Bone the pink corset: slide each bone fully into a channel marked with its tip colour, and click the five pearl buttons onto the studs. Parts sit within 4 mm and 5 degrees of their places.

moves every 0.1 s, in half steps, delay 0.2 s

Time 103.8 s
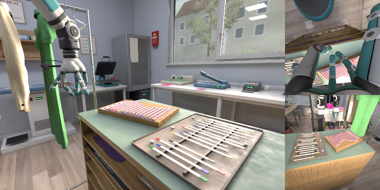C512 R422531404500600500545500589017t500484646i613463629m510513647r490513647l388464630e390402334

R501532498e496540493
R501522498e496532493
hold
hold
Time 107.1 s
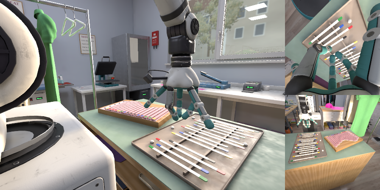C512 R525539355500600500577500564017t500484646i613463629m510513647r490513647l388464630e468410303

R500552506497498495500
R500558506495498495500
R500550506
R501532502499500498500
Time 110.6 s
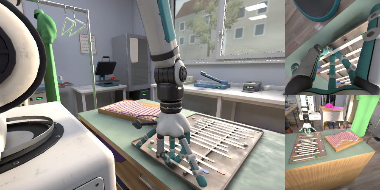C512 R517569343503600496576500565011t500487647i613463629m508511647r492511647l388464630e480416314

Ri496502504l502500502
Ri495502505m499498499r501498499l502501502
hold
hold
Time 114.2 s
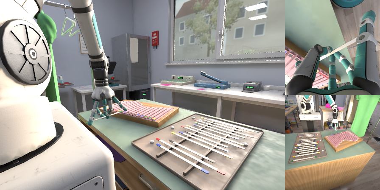C512 R449560416503600502420501559010t500487646i604466637m508510647r493510647l396466637e450426342

R495502505
hold
hold
hold
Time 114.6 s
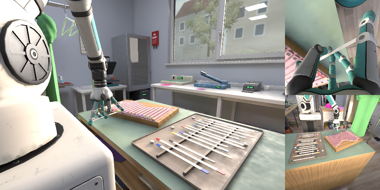C512 R447561418502600502417500556010t500487646i604466637m508510647r493510647l396466637e449427343

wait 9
R503504505
R506510510
R506516508
R503520503m500498499r500497499
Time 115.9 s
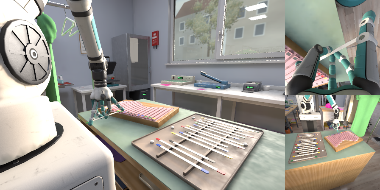C512 R447562419502600502417500556010t500487646i604466637m508510647r493510647l396466637e450428345

R505514505502500499500
R511502513
R519494523
R524494533502500499500
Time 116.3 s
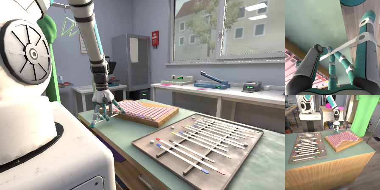C512 R449565421502600503417500556010t500486646i604466637m508510647r492509647l396466637e450430347

R532496543
R536496551
R534498546
R526498536
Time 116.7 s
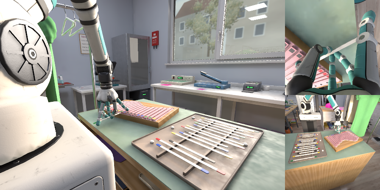C512 R454565429503600504417500556010t500486646i604466637m508510647r492509647l396466637e453434351

R515498521
R506496508502500499500
R502496501
Rt500502499r501499499
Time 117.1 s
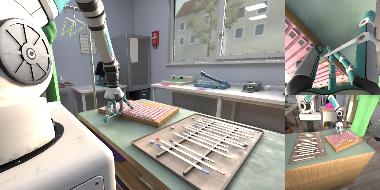C512 R459565436503600504417500556010t500486646i604466637m508510647r492509647l396466637e454437354

R501498498
hold
hold
hold
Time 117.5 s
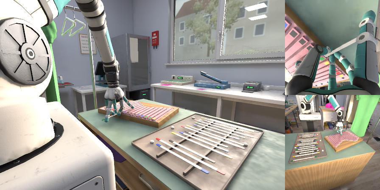C512 R459565436503600505417500556010t500486646i604466637m508510647r492510647l396466637e454437354

hold
Rt500501500i503499498m500499500l497499498
Rt500499500i501500500m499500500r500499500l499500500
Rm500501500r500501500
Ri499500501m501501500r499501500l501500501
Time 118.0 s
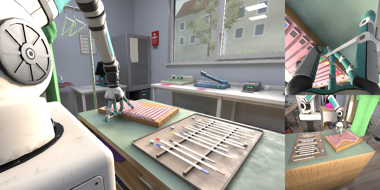C512 R459565436503600505417500556011t500486647i605466636m508510647r492510647l395466636e454437354

Rt500499500r499502500
Rm502501500
Rt500498500i501500499m501502500r499502500l499500499
Rt500499500i505499496m501502500r499502500l495499496
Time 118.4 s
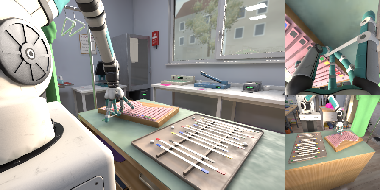C512 R459565436503600505417500556013t500484647i604466637m509511647r491511647l396466637e454437354

R495490488i507498494l493498494
R484480473i507498494l493498494
R473478452i505498495
R463488428l497499497
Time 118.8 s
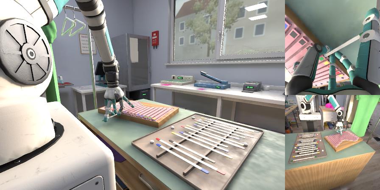C512 R458563434503600505417500556017t500483647i609465632m510513647r491513647l391464632e454435352

R456496414i502499498
R455498410
R460500417498502501500
R465500429
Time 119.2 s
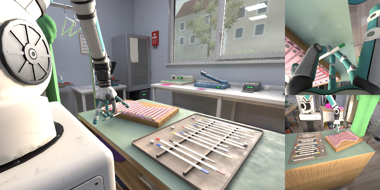C512 R449562418504600505417500556017t500483647i613463629m510513647r490513647l388464630e450426343

R476506450
R488518474
R504522501
R517512523
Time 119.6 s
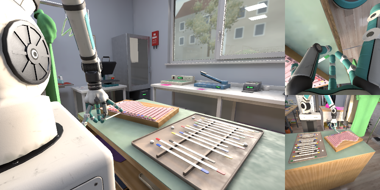C512 R444564407503600504418500557017t500483647i613463629m510513647r490513647l388463629e448423338

R530500543
R541496556
R549496566
R552496571
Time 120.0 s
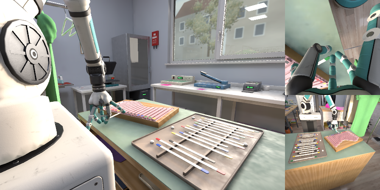C512 R450565416503600504418500557017t500483647i613463629m510513647r491514647l388463629e450427344

R547498564
R540498554
R531496541r499498499
R522496528r498497499
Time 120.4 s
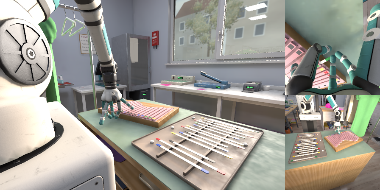C512 R459565430503600504417500556017t500483647i613463629m510513647r491515647l388463629e454434351

R512498516
Rr500499500
Rr498501501
Rr497502502
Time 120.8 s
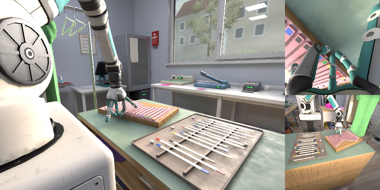C512 R462565434503600504417500556015t500483647i613463629m510513647r493512645l388463629e456437354

hold
R497486495r496502502
R493466488r495502502
R502456478500506500500r498501501
R519456466500518500500
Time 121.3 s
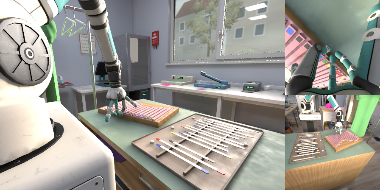C512 R462562434503600504418500557017t500483647i613463629m510513647r490513647l388463629e455434352

R536470456500528500500r501500500
R546484450500534500500
R549496447500538500500
R549498447500538500500
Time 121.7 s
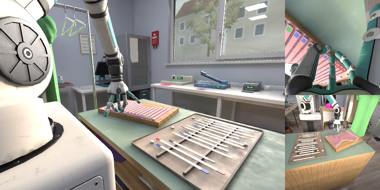C512 R468556425503600504429500571017t500483647i613463629m510513647r490514647l388463629e458428344

R549498447500538500500
R551498445498538499500
R551498445498538499500
R549498447500538500500
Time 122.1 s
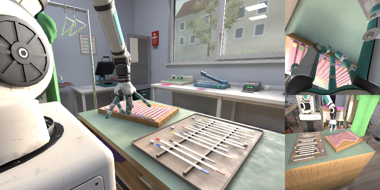C512 R479556414504600503452500588017t500483647i613463629m510513647r490513647l388463629e462424339

R549496447501536498500
R549498447501536498500
R551498447500538500500
R551498447498538499500
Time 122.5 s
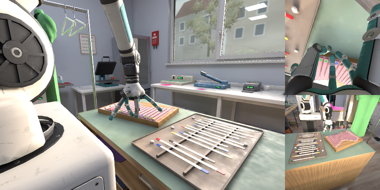C512 R490556404505600502477499597017t500483647i613463629m510513647r490513647l388463629e465421333

R549496447498538499500
R549498447500538500500
R549498447500538500500
R549498447500536500500
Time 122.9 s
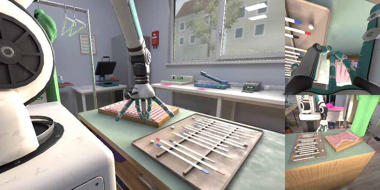C512 R501556393505600500506500600017t500483647i613463629m510513647r490513647l388463629e469419328

R549498447501536498500
R551498447499538498500
R551498447498538499500
R549498447500538500500
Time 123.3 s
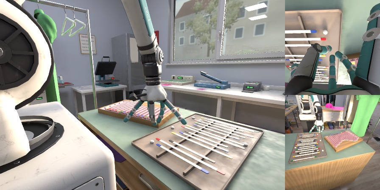C512 R511556382505600499533500594017t500483647i613463629m510513647r490513647l388463629e473418323

R549498447500538500500
R549498447500538500500
R548498449500536500500
R548498450499534498500
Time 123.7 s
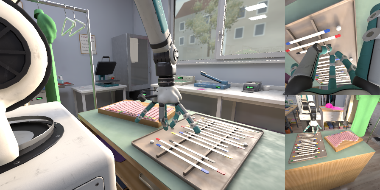C512 R522556371504600497558500581017t500483647i613463629m510513647r490513647l388463629e477417319

R540498457499530498500
R527498468500524500500
R515498481500514500500
R509498490
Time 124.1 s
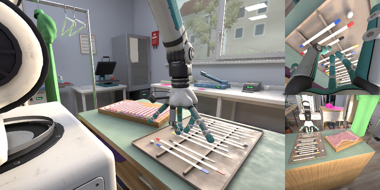C512 R530556362503600496575500567017t500483647i613463629m510513647r490513647l388463629e480417316

R504498493
hold
hold
hold
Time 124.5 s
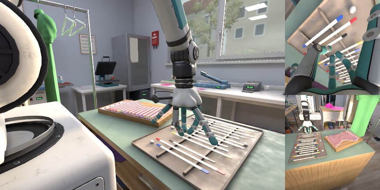C512 R532555361503600496576500565017t500483647i613463629m510513647r490513647l388463629e480417316

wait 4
R489510480500502500500
R477522463
R467534446
R462540439
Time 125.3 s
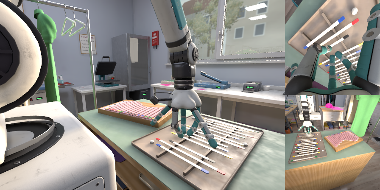C512 R529558357503600496577500564017t500483647i613463629m510513647r490513647l388463629e480417315

R471544451
R482540473
R491530487
R492516490
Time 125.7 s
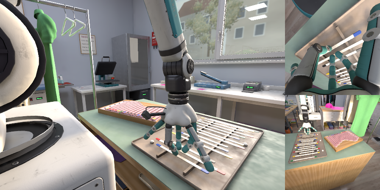C512 R524567348503600496577500564017t500483647i613463629m510513647r490513647l388463629e482417315

hold
hold
hold
hold
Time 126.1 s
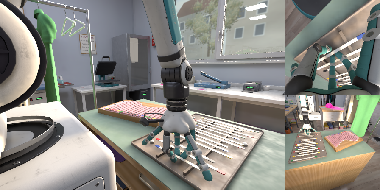C512 R523569347503600496577500564017t500483647i613463629m510513647r490513647l388463629e483418316

Rt500504500m497497500r503496500
Rt500505500m496496500r504495500
Rt500505500m496495499r504495499
Rm496495499r504494499
Rt500503498i499500501m498497498r502497498
Ri497501503l503501503
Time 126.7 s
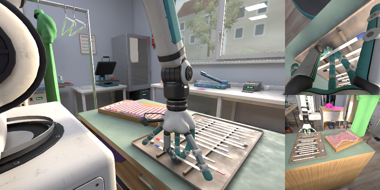C512 R523569347503600496577500564010t500487647i613463629m507510648r492510648l388463629e483418316

R499500498i496501504l505502504
Ri497501502l505502504
Rm499498499l504501503
hold
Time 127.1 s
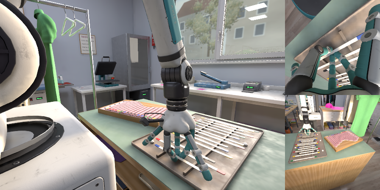C512 R523569347503600496577500564009t500487647i610464632m507509647r492510647l391465633e483418316

R501486498
R499462498
R490446506500494500500
R476446523500482500500
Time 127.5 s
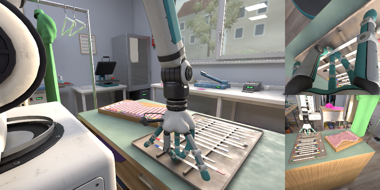C512 R523567347503600496577500564009t500487647i605466636m507510647r493510647l394465634e480417314

R464460536500472500500
R455480544502466501500i504499497l501501501
R453494548501462502500
R453498548499462502500
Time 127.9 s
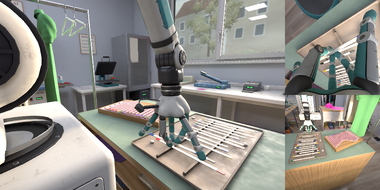C512 R517558353504600496566500575009t500487647i605466636m507510647r493510647l394465634e472413311

R451498547500462500500
R450498549502462501500
R451498547502462501500
R453498548501462502500
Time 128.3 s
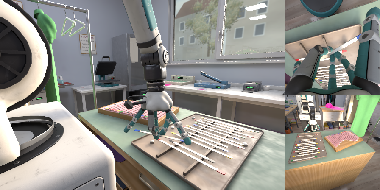C512 R506558364505600497543500590009t500487647i609465633m507510647r493510647l394466635e469414315

R453500548501462502500
R453500548501462502500
R451498547502462501500
R451498547500462500500
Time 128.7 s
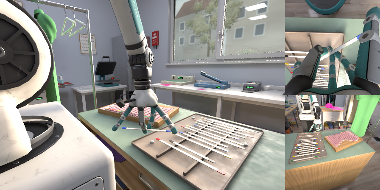C512 R496558375505600499516500599009t500487647i609465633m507510647r493510647l395466635e466415319

R451498547499462502500
R451498547501464502500
R453498548502464501500
R453498548500462500500
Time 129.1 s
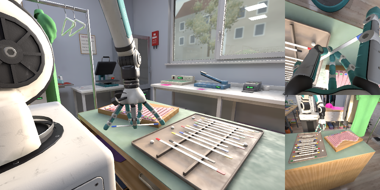C512 R485558385504600500487501599009t500487647i609465633m507510647r493510647l395466635e463416324

R453498548499462502500
R451498547501462502500
R451498547501462502500
R451498547502462501500
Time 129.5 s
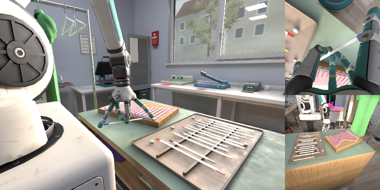C512 R475558396504600501461501592009t500487647i609465633m507510647r493510647l395466635e459419330

R453498548500462500500
R453498548499464502500
R453502548501464502500
R454508544502464501500
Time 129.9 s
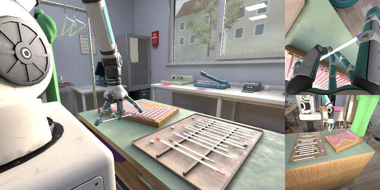C512 R465558407503600502436501577009t500487647i609465633m507510647r493510647l395466635e456422336

R462512536500470500500
R473510524500478500500
R484506514502486501500
R492502506502494501500
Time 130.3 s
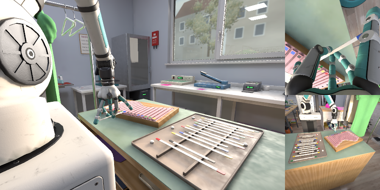C512 R456560416502600502420501560009t500487647i609465633m507510647r493510647l395466635e453426342

R498500501
hold
hold
hold
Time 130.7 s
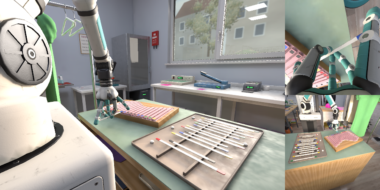C512 R454561418502600503417500556009t500487647i609465633m507510647r493510647l395466635e452427343

hold
hold
R499498498
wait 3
R502504501499500502500
R503510503499502502500
R504514501
R501514498
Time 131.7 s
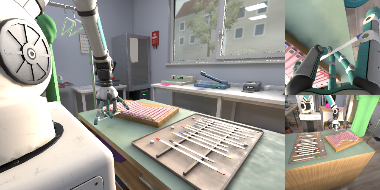C512 R454562418501600502418500557009t500487647i609465633m507510647r493510647l395466635e452427344

R499512498
R499510498
R501504498
hold
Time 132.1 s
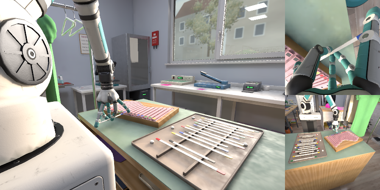C512 R454565419501600502418500557009t500487647i609465633m507510647r493510647l395466635e453429346

hold
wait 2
R501496498
R502496501500498500500
R505496505
